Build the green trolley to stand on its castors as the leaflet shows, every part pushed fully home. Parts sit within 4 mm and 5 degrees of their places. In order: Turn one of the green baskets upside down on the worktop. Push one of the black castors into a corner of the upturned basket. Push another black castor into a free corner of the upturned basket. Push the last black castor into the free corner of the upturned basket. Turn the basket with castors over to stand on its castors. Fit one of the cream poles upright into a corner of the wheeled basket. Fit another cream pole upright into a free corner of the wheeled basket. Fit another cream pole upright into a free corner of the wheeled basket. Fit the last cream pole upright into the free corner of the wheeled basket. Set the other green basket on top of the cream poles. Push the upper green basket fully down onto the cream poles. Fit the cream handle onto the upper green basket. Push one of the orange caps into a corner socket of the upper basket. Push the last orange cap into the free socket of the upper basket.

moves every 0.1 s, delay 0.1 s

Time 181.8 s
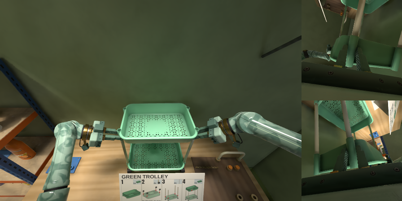C538 R555622334436572527460499408023e627571258 L464621334590540518480500598022e427617255 E500538

hold
R500500500 L500499499
hold
hold
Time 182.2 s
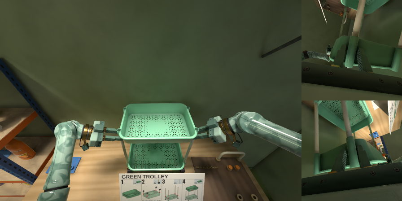C538 R554621334436572527460499408029e627571258 L464621334589541518480500598029e427617255 E500538

hold
hold
R513500495501500502500 L488499498
R525499491501499504500 L476499496500500499500
R529495492503498506500 L470496497501500497500e482497498
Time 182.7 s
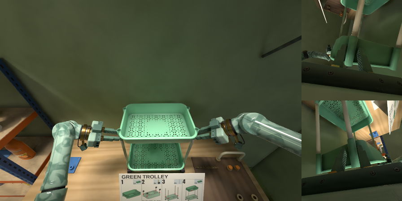C538 R558621333434570528460499408029e628570256 L460621334589541518480500598029e425617254 E500538

R526491496504497509500 L470491501502500496500e484495503
R514485508506496514500 L484480514503499493500
R501478520508494519500 L499470527504499491540
R495474526510494521500 L510467533505499490540
